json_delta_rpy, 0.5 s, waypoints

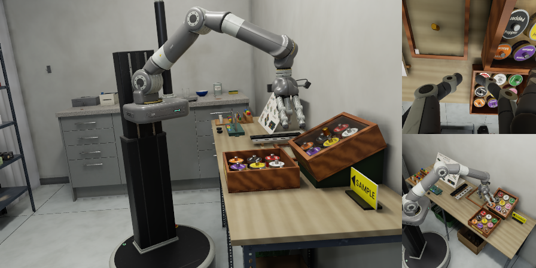R 645 324 173, 0 0 -100, 86 -51 0, 28, tips 0 -27 176, 30 125 157, 0 25 178, -30 125 156. Base. Camera 1551 -577 439, -85 48 -23, 51 86 -8

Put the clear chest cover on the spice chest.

{"arm": {"position": {"x": -48.5, "y": 145.0, "z": -10.5}, "rotation": {"roll": 0.1, "pitch": 0.2, "yaw": 0.1}, "grip": 0.18, "thumb": {"thumb_x": 0.0, "thumb_y": 0.5, "thumb_z": 0.2}, "index": {"index_x": 0.0, "index_y": -0.1, "index_z": 0.1}, "middle": {"middle_x": 0.0, "middle_y": -0.6, "middle_z": 0.2}, "ring": {"ring_x": 0.0, "ring_y": -0.1, "ring_z": 0.1}}}
